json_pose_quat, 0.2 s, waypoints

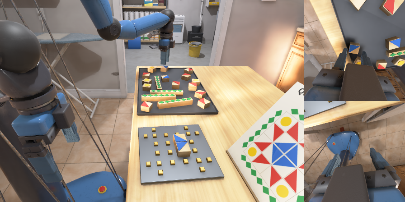R 171 -228 108, 10 0 -99, 0 -100 0, 94. L 441 492 64, 0 0 -100, -38 -93 0, 45. Base. Camera 348 -501 406, 2 85 -52, 100 -2 1
{"right": {"position": [0.171, -0.228, 0.108], "rotation": [0.001, -0.999, 0.000, -0.051], "gripper": 0.094}, "left": {"position": [0.441, 0.492, 0.064], "rotation": [0.001, 0.982, -0.191, -0.001], "gripper": 0.045}, "base": [0.000, 0.000, 0.000]}

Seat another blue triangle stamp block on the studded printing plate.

{"right": {"position": [0.171, -0.228, 0.109]}, "left": {"position": [0.441, 0.493, 0.063], "rotation": [0.001, 0.982, -0.187, -0.001]}}
